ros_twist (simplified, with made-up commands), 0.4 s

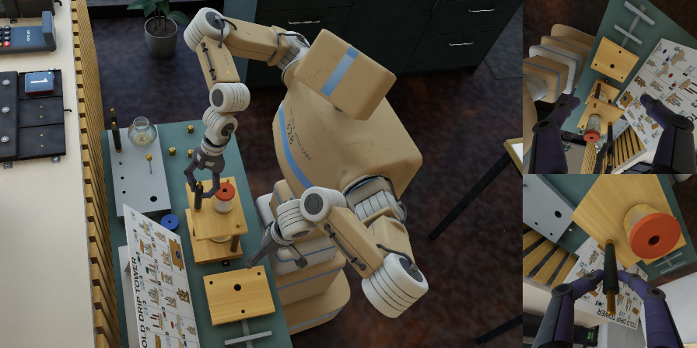R 384 -5 255, 27 22 -94, -62 78 0, 15, tips 0 -15 145, 0 17 146. L 289 242 317, 7 -16 -98, 92 40 0, 90, tips 0 54 146, 0 -53 147. Base. Camera 614 665 1436, -29 -47 -83, -93 35 13

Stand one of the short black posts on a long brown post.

right_twist: {linear: {x: -0.001, y: -0.001, z: -0.003}, angular: {x: 0.00, y: 0.00, z: 0.00}}
right_gripper: {position: 0.013}
right_thumb: {thumb_x: 0.000, thumb_y: -0.060, thumb_z: 0.027}
right_index: {index_x: 0.000, index_y: 0.083, index_z: 0.043}
left_twist: {linear: {x: 0.000, y: 0.000, z: 0.000}, angular: {x: 0.00, y: 0.00, z: 0.00}}
left_gripper: {position: 0.091}
left_thumb: {thumb_x: 0.000, thumb_y: 0.000, thumb_z: 0.000}
left_index: {index_x: 0.000, index_y: 0.000, index_z: 0.000}
cmd_vel: {linear: {x: 0.000, y: 0.000}, angular: {z: 0.000}}
